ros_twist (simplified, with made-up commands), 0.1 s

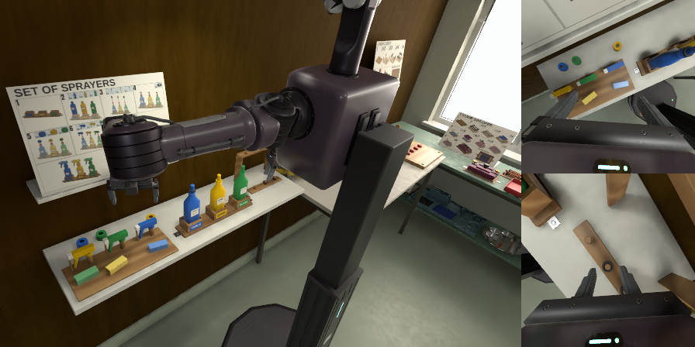R 473 -295 860, 10 18 -98, 86 -51 -1, 43. L 423 397 1051, 23 -13 -97, -50 -87 0, 110. Base. Camera -351 731 1691, 55 -65 -53, -70 -70 13

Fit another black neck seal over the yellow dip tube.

right_twist: {linear: {x: 0.001, y: 0.005, z: -0.036}, angular: {x: 0.00, y: 0.00, z: 0.00}}
right_gripper: {position: 0.043}
left_twist: {linear: {x: 0.000, y: 0.000, z: 0.000}, angular: {x: 0.00, y: 0.00, z: 0.00}}
left_gripper: {position: 0.110}
cmd_vel: {linear: {x: 0.000, y: 0.000}, angular: {z: 0.00}}
